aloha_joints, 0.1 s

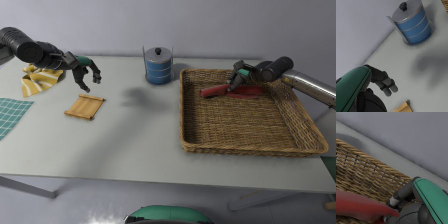R joints 65 53 -70 86 -124 43 -138, 624 -237 42, 6 22 -97, 100 0 6, 0, tips 15 39 124, 24 51 125, 6 51 125, -10 43 56, -22 41 51. L joints 67 76 -63 110 69 -56 22, 520 304 130, 0 1 -100, -97 26 1, 35, tips 15 -22 125, 23 -72 126, 6 -72 126, -10 -40 66, -21 -39 59. Torso joints 263. Base. Head 3 46. Camera 125 4 490, 62 4 -79, 5 -100 -1
[1.161, 1.320, -1.105, 1.925, 1.212, -0.979, 0.380, 0.37, 0.015, -0.022, 0.125, 0.023, -0.072, 0.126, 0.006, -0.072, 0.126, -0.010, -0.040, 0.066, -0.021, -0.039, 0.059, 1.128, 0.923, -1.216, 1.504, -2.156, 0.757, -2.408, 0.00, 0.015, 0.039, 0.124, 0.024, 0.051, 0.125, 0.006, 0.051, 0.125, -0.010, 0.043, 0.056, -0.022, 0.041, 0.051, 0.263, 0.000, 0.000, 0.000, 0.053, 0.802]

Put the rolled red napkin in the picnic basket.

[1.161, 1.320, -1.105, 1.925, 1.212, -0.979, 0.380, 0.37, 0.015, -0.022, 0.125, 0.023, -0.072, 0.126, 0.006, -0.072, 0.126, -0.010, -0.040, 0.065, -0.021, -0.039, 0.059, 1.092, 0.939, -1.222, 1.547, -2.290, 0.710, -2.324, 0.00, 0.017, 0.055, 0.118, 0.022, 0.043, 0.122, 0.005, 0.042, 0.120, -0.010, 0.043, 0.056, -0.022, 0.041, 0.051, 0.263, 0.000, 0.000, 0.000, 0.054, 0.801]
